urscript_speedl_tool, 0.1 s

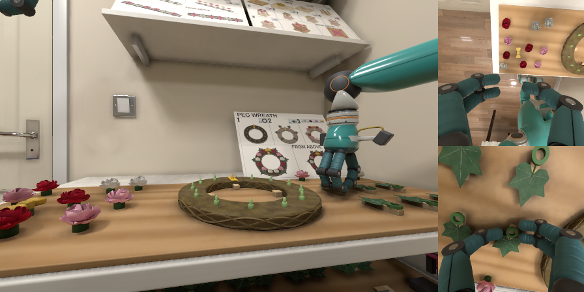R 279 101 375, -1 100 -1, -87 -1 -49, 23, tips 0 -21 129, 12 19 131, -12 19 131. L -343 -198 243, 0 100 0, 99 0 16, 32, tips 0 25 130, 12 -24 131, -12 -24 131. Base. Head -9 0. Camera 981, 0 0 100, 100 0 0

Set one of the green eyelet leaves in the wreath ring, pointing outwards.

speedl(in_tool([-0.001, -0.001, 0.005, 0.00, 0.00, 0.00]), a=5) # right
rq_move(212) # right
set_thumb([0.000, 0.030, 0.001]) # right
set_index([0.000, -0.024, 0.001]) # right
set_middle([0.000, -0.024, 0.001]) # right
speedl(in_tool([0.000, 0.000, 0.000, 0.00, 0.00, 0.00]), a=5) # left
rq_move(189) # left
set_thumb([0.000, 0.000, 0.000]) # left
set_index([0.000, 0.000, 0.000]) # left
set_middle([0.000, 0.000, 0.000]) # left
set_base([0.000, 0.000, 0.00])
set_head([0.00, 0.00])
